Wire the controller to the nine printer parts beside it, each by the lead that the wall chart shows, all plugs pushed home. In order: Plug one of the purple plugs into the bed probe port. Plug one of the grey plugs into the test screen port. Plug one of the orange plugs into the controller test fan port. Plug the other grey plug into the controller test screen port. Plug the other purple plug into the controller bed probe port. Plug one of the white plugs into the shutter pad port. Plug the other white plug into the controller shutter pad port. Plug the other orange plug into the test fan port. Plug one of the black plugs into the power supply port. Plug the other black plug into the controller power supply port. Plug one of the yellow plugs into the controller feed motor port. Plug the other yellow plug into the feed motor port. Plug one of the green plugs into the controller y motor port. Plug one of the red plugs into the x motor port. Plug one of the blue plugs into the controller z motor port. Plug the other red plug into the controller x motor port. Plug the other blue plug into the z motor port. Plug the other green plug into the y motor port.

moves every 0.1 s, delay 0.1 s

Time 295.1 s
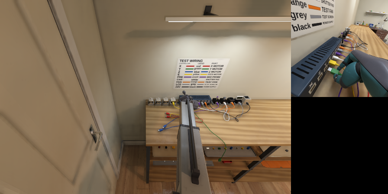C539 R603701466499587550600500501000t516535622i516561622m507532571r492529564l483531557e570654414

R500500505
R500500504
R499500504
R499499503
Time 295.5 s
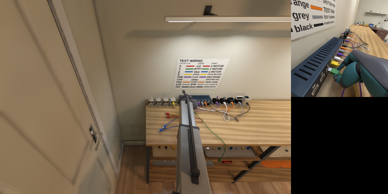C539 R603701467499587550600500501000t516535622i516561622m507532571r492529564l483531557e570654415

R500500502
hold
hold
hold
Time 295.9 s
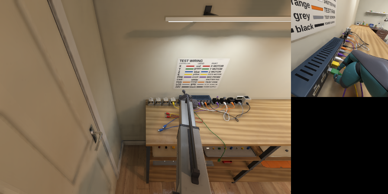C539 R602701468499587550600500501000t516535622i516562622m507532571r492529564l483531557e570654416

hold
R499500503
R499500505t501511497i502489498
R498500506t501513496i502487497
